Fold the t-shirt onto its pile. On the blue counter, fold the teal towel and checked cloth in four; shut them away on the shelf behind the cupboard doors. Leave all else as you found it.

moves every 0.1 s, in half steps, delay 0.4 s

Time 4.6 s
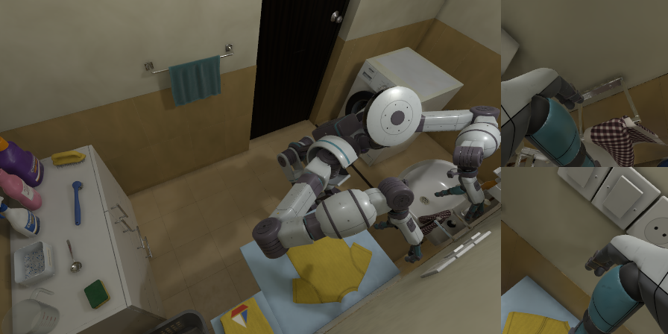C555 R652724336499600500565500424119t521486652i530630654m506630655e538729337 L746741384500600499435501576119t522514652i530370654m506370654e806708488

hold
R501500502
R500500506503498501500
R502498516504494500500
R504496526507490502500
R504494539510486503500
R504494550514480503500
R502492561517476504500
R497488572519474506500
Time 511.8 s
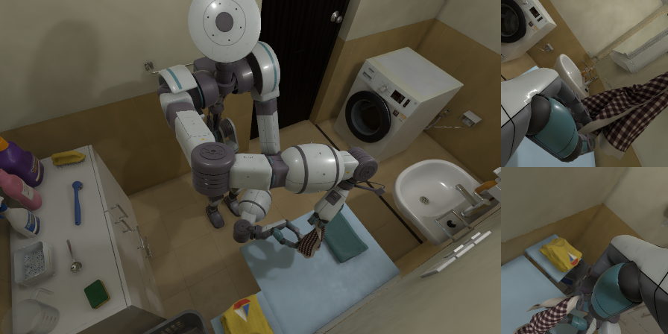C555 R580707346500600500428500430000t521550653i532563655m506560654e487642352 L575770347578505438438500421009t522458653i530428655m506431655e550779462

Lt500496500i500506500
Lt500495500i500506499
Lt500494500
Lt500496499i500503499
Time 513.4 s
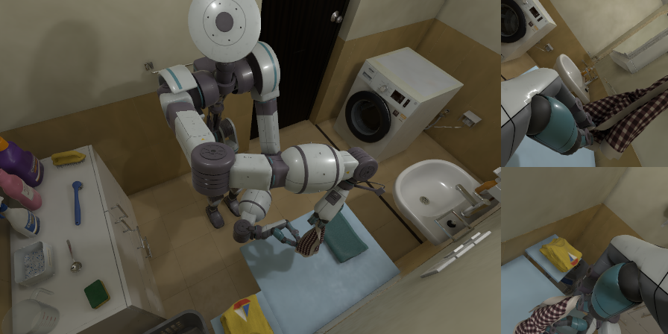C555 R580707346500600500428500430000t521550653i532563655m506560654e487642352 L575770347578505438438500421000t520453654i531438655m506441654e550779462

hold
hold
hold
hold
Le479508506
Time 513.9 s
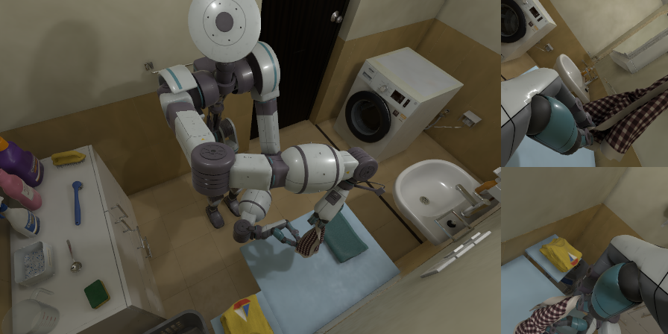C555 R580707346500600500428500430000t521550653i532563655m506560654e487642352 L575770347578505438438500421000t520453654i531438655m506441654e550779462

L499500498e450518515
L497500499e429522521
Le424520520
Le422514519
L500500500e418512516
Le418506514
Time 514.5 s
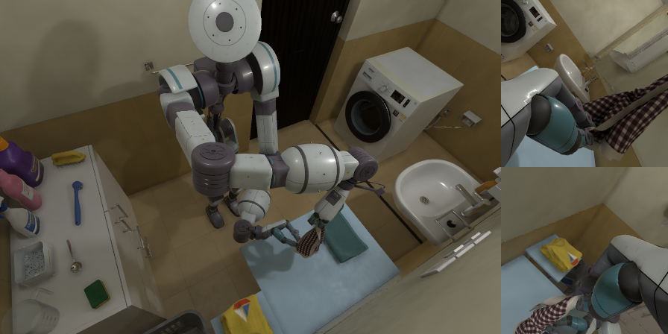C555 R580707346500600500428500430000t521550653i532563655m506560654e487642352 L575770346578505438438500422000t520453654i531438655m506441654e545781463

L500500500e418502510
R497498499500498500500e496490501 L500498504495508498500
R494500500500494500500e492482501 L502500512488520492500e539522547
R494500500500490500500e485480499 L507502519484528487500e601526564
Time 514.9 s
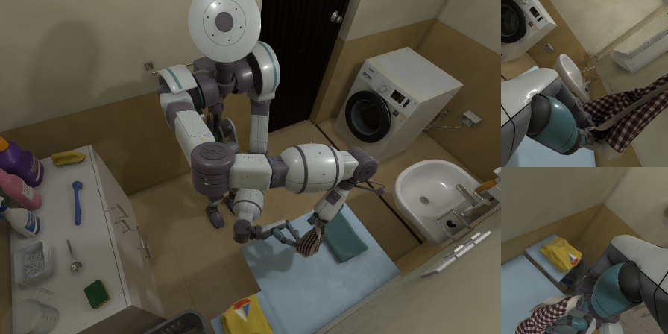C555 R580706346500600500428500430000t521550653i532563655m506560654e487642352 L575770346578505438438500422000t520453654i531438655m506441654e529784467

R494500502500488500500e482486498 L512500519484532485500e611520567
R493500503500488500500 L511500517488534485500e593514570
R489502500500488500500 L508502514490534485500e578512571
R487500501500488500500 L505498513491534482500
